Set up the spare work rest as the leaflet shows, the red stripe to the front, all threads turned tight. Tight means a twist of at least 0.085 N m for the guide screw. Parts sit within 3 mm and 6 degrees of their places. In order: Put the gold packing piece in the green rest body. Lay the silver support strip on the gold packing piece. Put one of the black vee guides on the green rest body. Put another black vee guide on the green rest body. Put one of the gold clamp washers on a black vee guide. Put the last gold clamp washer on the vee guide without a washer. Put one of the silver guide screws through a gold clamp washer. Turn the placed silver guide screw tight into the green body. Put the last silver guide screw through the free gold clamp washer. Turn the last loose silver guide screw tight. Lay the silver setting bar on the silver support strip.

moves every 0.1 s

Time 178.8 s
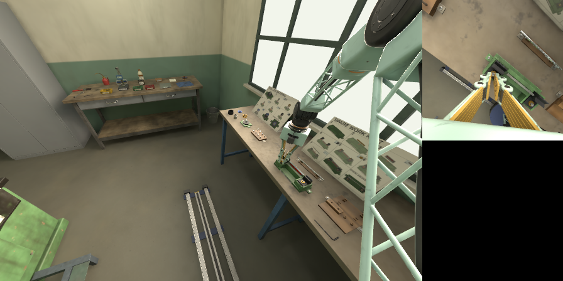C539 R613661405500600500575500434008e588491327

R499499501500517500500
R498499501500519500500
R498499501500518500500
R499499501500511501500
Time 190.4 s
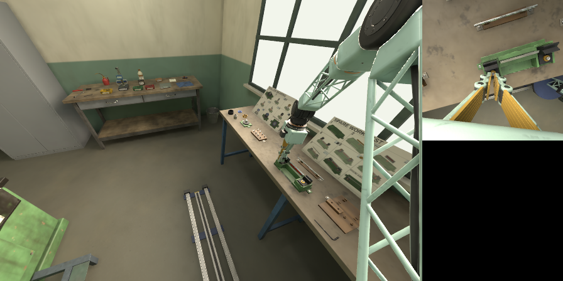C539 R612661408500600500487500401008e588492329

hold
R500501500500501499500
hold
hold
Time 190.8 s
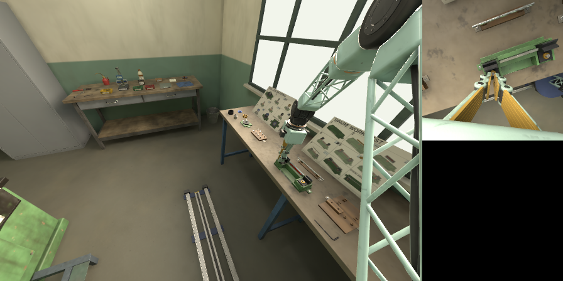C539 R612661408501600500485500401008e587492329

R500500500500500501510
R500501500500500501506
R500501500500501500500
R500500500
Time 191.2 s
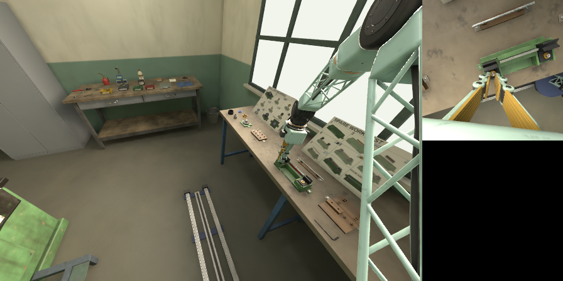C539 R612661408500600500485500401014e588492329

hold
hold
hold
R500485500
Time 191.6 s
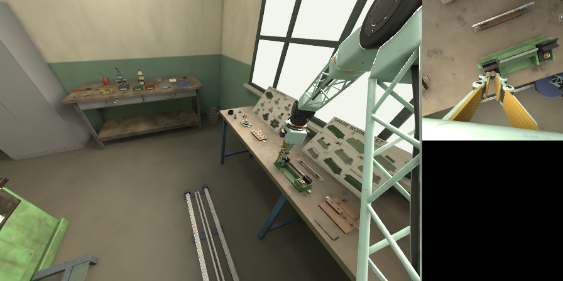C539 R612660407500600500484500401014e588492329

R503471500500502500508
R517470497500511500500
R535482495500523500500
R552493492500533501500
